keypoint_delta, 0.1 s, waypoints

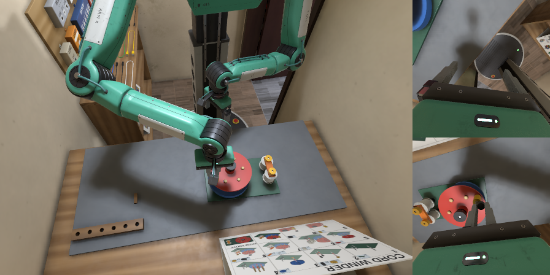R 24 681 318, 0 100 -1, -99 -1 -12, 17. L 45 729 605, 0 100 0, -62 0 79, 110. Base. Camera 851, 0 83 56, 100 0 0

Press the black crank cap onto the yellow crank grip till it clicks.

R509502502483499500516499504 L501500502497499497498499497 B500500500
